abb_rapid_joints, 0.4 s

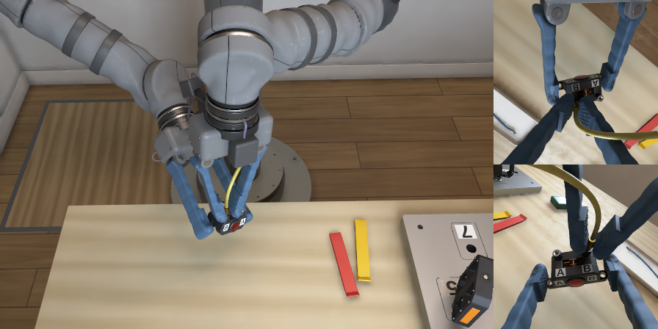R joints 81 21 -119 93 1 -49 93, 677 42 79, 80 48 -37, 60 -62 51, 72. L joints 63 6 -45 66 84 -124 113, 685 50 128, 20 -7 -98, -50 85 -16, 6. Camera 1055 113 698, -62 -5 -78, -6 100 -2
T_ROB_R: MoveAbsJ [81.5,20.5,-119.0,92.6,0.7,-49.3,92.8], vmax, fine, tool0;
T_ROB_R: g_MoveTo 71.8;
T_ROB_L: MoveAbsJ [63.3,5.6,-44.7,65.5,84.2,-124.2,113.5], vmax, fine, tool0;
T_ROB_L: g_MoveTo 6.4;

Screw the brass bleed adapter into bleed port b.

T_ROB_R: MoveAbsJ [81.5,20.5,-119.0,92.6,0.8,-49.4,92.8], vmax, fine, tool0;
T_ROB_R: g_MoveTo 62.2;
T_ROB_L: MoveAbsJ [63.5,5.7,-45.4,65.5,84.3,-123.9,102.3], vmax, fine, tool0;
T_ROB_L: g_MoveTo 0.3;
